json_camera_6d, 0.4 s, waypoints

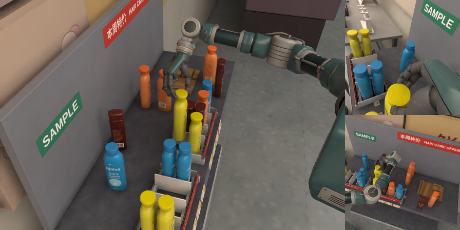R 29 -79 1117, 23 93 29, -85 34 -40, 36, tips 15 22 124, 24 74 126, 6 72 125, -10 42 56, -22 42 51. Base. Camera 975, 1 -76 -65
{"arm": {"position": [0.029, -0.079, 1.117], "rotation": [0.470, 0.156, -0.869, -0.852, 0.336, -0.401], "gripper": 0.036, "thumb": [0.015, 0.022, 0.124], "index": [0.024, 0.074, 0.126], "middle": [0.006, 0.072, 0.125], "ring": [-0.010, 0.042, 0.056], "little": [-0.022, 0.042, 0.051]}, "base": [0.000, 0.000, 0.000]}

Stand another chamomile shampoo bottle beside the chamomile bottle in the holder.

{"arm": {"position": [0.031, -0.048, 1.147], "rotation": [0.464, 0.169, -0.869, -0.857, 0.334, -0.393], "gripper": 0.021, "thumb": [0.018, 0.043, 0.119], "index": [0.022, 0.060, 0.123], "middle": [0.006, 0.065, 0.123], "ring": [-0.010, 0.042, 0.057], "little": [-0.021, 0.042, 0.051]}, "base": [0.000, 0.000, 0.000]}
